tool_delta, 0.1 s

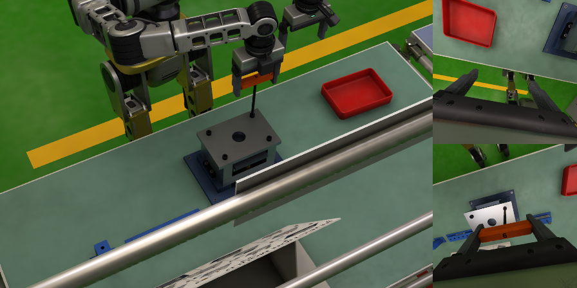R 116 1201 1090, 0 100 0, 90 1 45, 89. L 248 1241 1281, 0 100 0, -89 0 -46, 110. Base. Camera 2374, 2 80 60, 100 -2 0

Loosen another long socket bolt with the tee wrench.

R500500492500500513490 L500500500
